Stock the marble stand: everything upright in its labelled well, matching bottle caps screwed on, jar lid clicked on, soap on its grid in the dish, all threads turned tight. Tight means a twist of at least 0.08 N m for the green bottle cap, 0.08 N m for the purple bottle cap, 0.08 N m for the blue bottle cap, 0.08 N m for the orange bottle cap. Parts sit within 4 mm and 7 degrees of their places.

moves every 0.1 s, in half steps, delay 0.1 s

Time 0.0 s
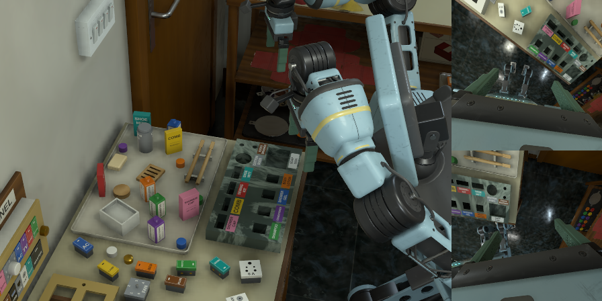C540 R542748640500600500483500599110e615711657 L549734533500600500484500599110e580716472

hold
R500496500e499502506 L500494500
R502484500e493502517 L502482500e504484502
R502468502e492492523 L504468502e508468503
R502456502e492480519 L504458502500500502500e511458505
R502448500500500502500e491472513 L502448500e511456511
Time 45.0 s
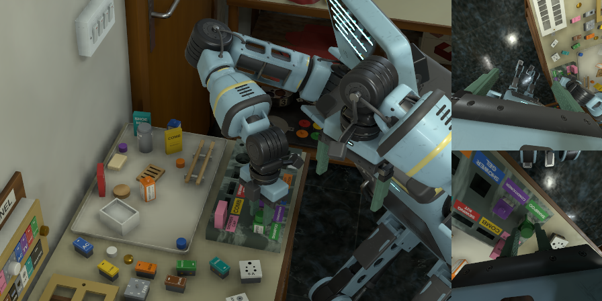C540 R531794542500600501573501432032e499719608 L561705473499600500433499574110e617688436

R500500500500392500500e498510500
R500500500500392500500
R500500500500392500500e498508500
R500500500500392500500
R500500500500392500500
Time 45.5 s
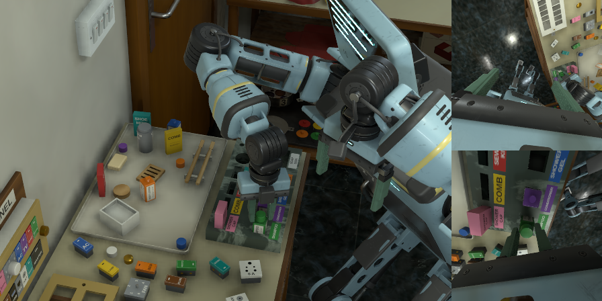C540 R531794542500600501596500528032e498722609 L561705474499600500433499574110e617688436

R500502500500394502500e498506500
R500500500500394502500
R500500500500392500500
R500500500500392500500e498510502
R498500500500392500500
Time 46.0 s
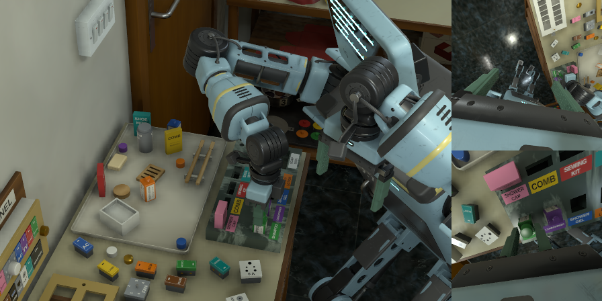C540 R531794542500600501526499596032e498725609 L561705473499600501433499574110e617688436

R500500500502416500500
R500500500502460500500
R500500500500490500500
R500500500
hold
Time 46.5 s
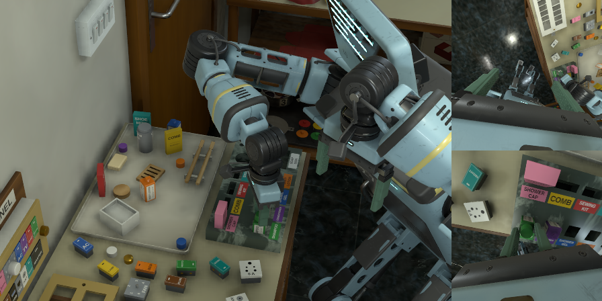C540 R531794542500600501478499597032e497727609 L561705473499600500433499574110e617688436

R500500500500500500487
hold
hold
R500500500500502500493
R500500500500526500500e502488500
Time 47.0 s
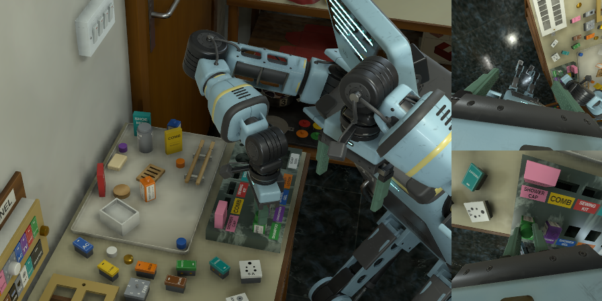C540 R531794542500600501478499597024e497727609 L561705473499600500433499574110e617688436

R500502500500568500500
R502502500500598500500
R502502500500606500500e502490498
R500502500500606500500
R500502500498608500500
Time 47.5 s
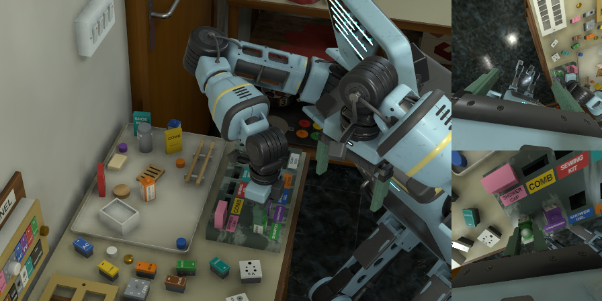C540 R531794542500600501550499586023e498724609 L561705473499600500433499574110e617688436

R500502500498608500500e504492498
R500502500500608498500
R500502498500608500500e502490498
R500502498500608500500
R500502498498608500500e504488498
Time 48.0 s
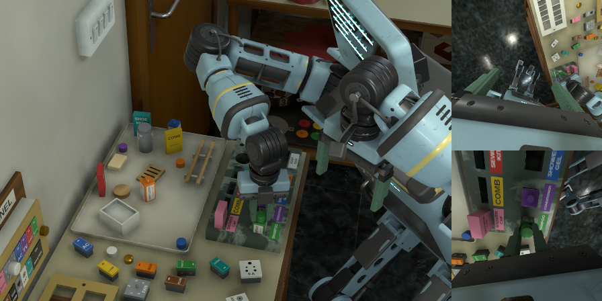C540 R531794542500600501600500501023e498722609 L561705474499600500433499574110e617688436

R500502498498608500500
R500502500500608500500
R500502500500608500500e504488498
R500502498500608500500
R500502498500608500500e504486496
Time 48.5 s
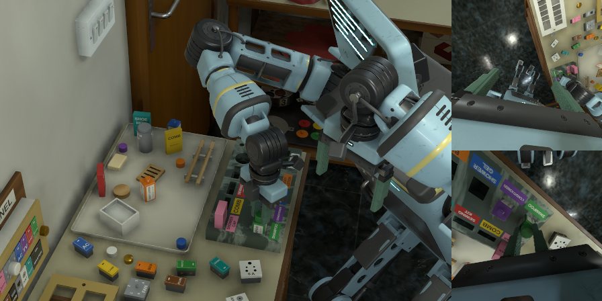C540 R531795542500600501553501415023e499719608 L561705473499600501433499574110e617688436

R500502498498608500500
R500502500498608500500e506486497
R500502500500608500500
R500502498500608498500
R500502498500582498500
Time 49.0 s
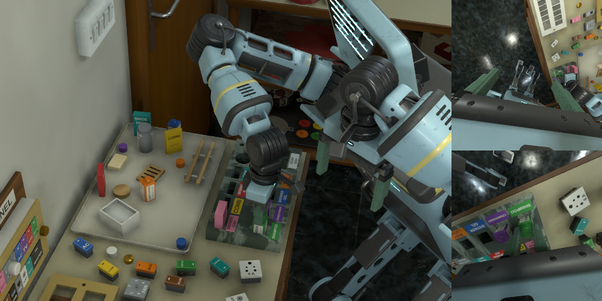C540 R531795542499600501454501411023e500715608 L561705473499600500433499574110e617688436

R500502500500538500500
R500502500500510500500
hold
hold
R500502500500500500510
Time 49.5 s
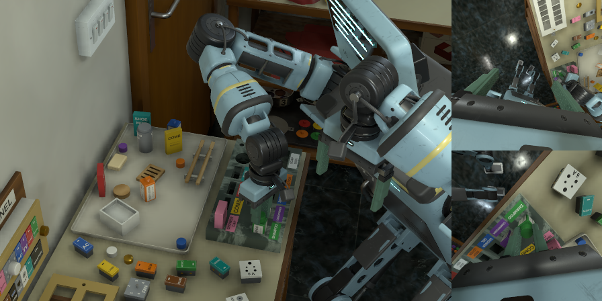C540 R531795542500600501431501427023e501715607 L561705473499600500433499574110e617688436

R500502500500500500509
hold
hold
R500498500500474500500e502494500
R500498500500430500500
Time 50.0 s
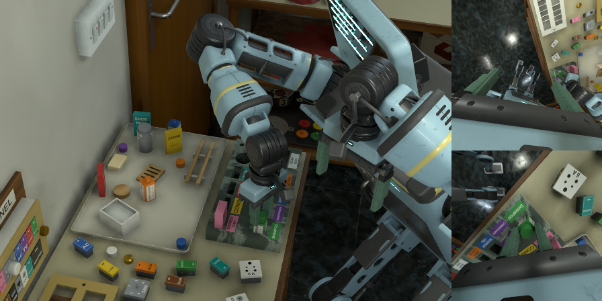C540 R531795542500600501433501426032e500715607 L561705473499600500433499574110e617688436

R500498500500402500500
R500500500500394500500e496512502
R500500500500392500500
R500500500500392500500
R500500500500394500500e496510502
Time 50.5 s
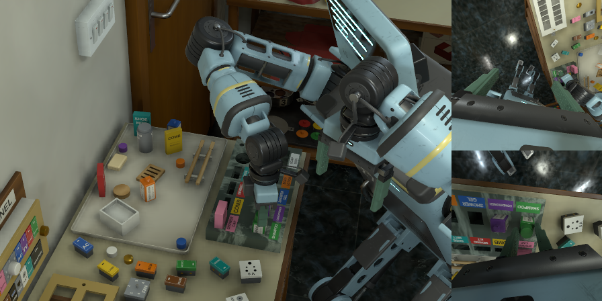C540 R531795542500600501520501402032e500717608 L561705473499600501433499574110e617688436

R500500500498392500500
R500500500500392500500
R500502500500392502500e498506500
R500500498500392502500
R500500500500392500500
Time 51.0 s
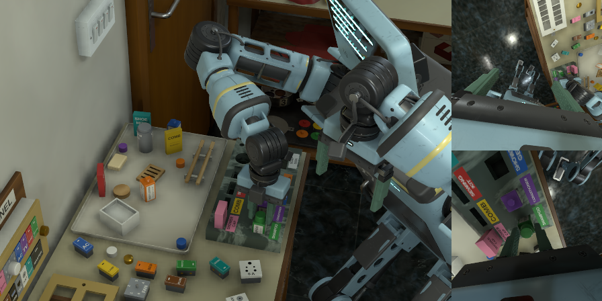C540 R531795542500600501594501467032e499720608 L561706473499600501433499574110e617688436

R500500500500392500500e498510500
R500500500500392500500
R500500500500392500500
R500500500500392500500e498508502
R500500500500392500500
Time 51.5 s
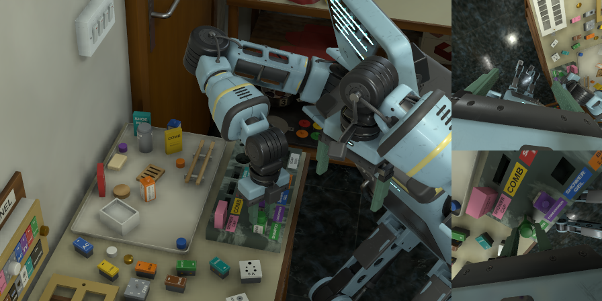C540 R531795541500600501577499563032e498724609 L561705473499600501433499574110e617688436

R500500500500392500500
R500500500500392500500e498508502
R500500500500392502500
R500500500500416502500
R500500500502460500500
